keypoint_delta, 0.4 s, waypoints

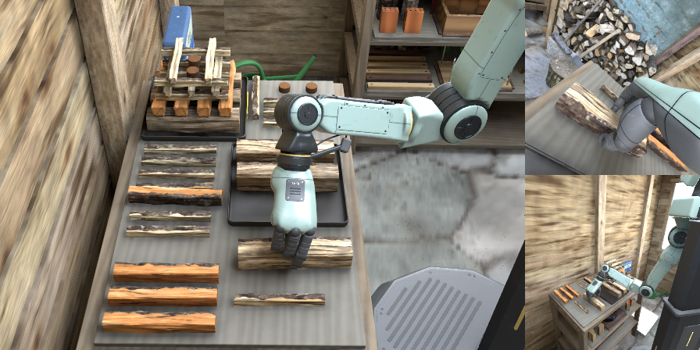R 69 959 810, -9 100 0, 0 0 -100, 34, tips 20 18 149, 20 89 150, 8 53 89, -13 49 80. Base. Camera 1015, 1 69 73, 100 -1 0

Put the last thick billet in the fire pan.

R500500500500499483500499517t500506499i500491499m500500500r500500499
